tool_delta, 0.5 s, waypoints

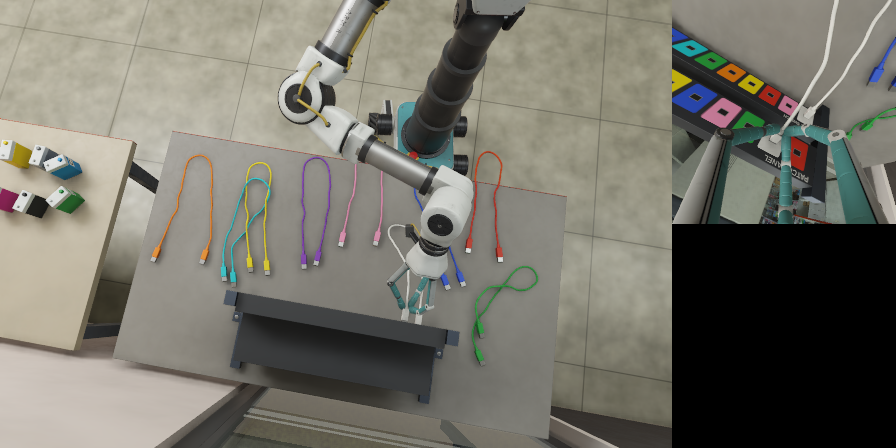R 164 1041 17, -12 82 -57, 98 3 -18, 4, tips 0 -12 200, 5 3 197, -4 6 198. Base. Camera 1218, 0 98 20, 100 0 0

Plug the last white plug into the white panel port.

R495501503500499500496t500513496i495497498m509480492 B500500500
